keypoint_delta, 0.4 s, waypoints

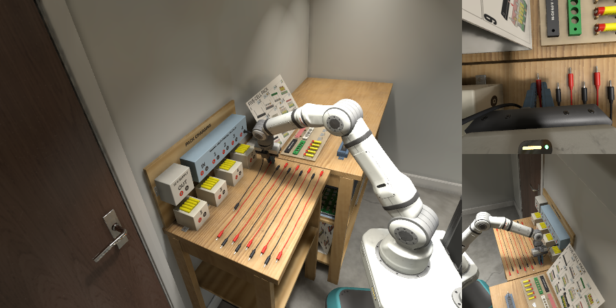R 100 796 1115, 17 94 30, 87 0 -48, 10. Base. Camera 821, -7 55 83, 99 12 0

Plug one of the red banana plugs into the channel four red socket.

R502425472470499497458499524 B500500500
